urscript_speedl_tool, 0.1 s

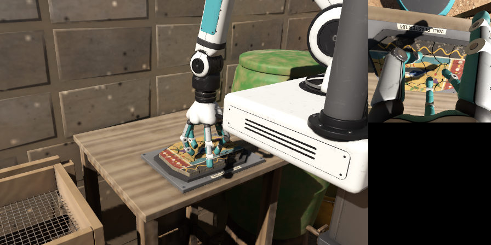R 63 425 855, 0 100 0, -97 0 23, 60, tips 0 -38 147, 107 -35 134, 23 31 147, -22 30 147, -106 -35 134. Base. Camera 488, 0 37 93, 100 -1 0

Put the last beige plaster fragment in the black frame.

speedl(in_tool([-0.094, -0.119, -0.132, 0.00, 0.01, -0.76]), a=5)
rq_move(125)
set_thumb([0.000, -0.036, 0.000])
set_index([0.000, 0.000, 0.000])
set_middle([0.020, 0.031, 0.000])
set_ring([-0.020, 0.031, 0.000])
set_little([-0.021, -0.011, -0.015])
set_base([0.000, 0.000, 0.00])
